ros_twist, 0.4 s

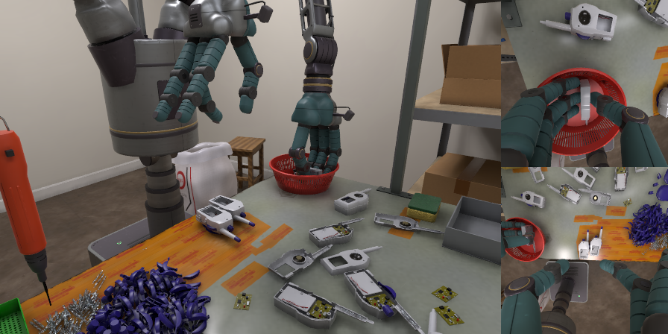R 661 -230 291, 6 3 -100, 2 -100 -3, 70, tips 0 -50 230, 37 164 207, 0 48 233, -37 161 210. L 703 64 55, 6 -18 -98, -13 -98 17, 11, tips 0 24 231, 37 -23 235, 0 -15 234, -37 -25 236. Camera 1157 -752 415, -61 71 -35, 77 64 -2

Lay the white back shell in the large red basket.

right_twist: {linear: {x: 0.000, y: 0.000, z: 0.000}, angular: {x: 0.00, y: 0.00, z: 0.00}}
right_gripper: {position: 0.069}
right_thumb: {thumb_x: 0.000, thumb_y: 0.000, thumb_z: 0.000}
right_index: {index_x: 0.000, index_y: 0.000, index_z: 0.000}
right_middle: {middle_x: 0.000, middle_y: 0.000, middle_z: 0.000}
right_ring: {ring_x: 0.000, ring_y: 0.000, ring_z: 0.000}
left_twist: {linear: {x: 0.000, y: -0.001, z: 0.051}, angular: {x: 0.00, y: 0.00, z: 0.00}}
left_gripper: {position: 0.040}
left_thumb: {thumb_x: 0.000, thumb_y: 0.020, thumb_z: 0.003}
left_index: {index_x: 0.000, index_y: -0.018, index_z: 0.000}
left_middle: {middle_x: 0.000, middle_y: -0.031, middle_z: 0.000}
left_ring: {ring_x: 0.000, ring_y: -0.012, ring_z: 0.000}
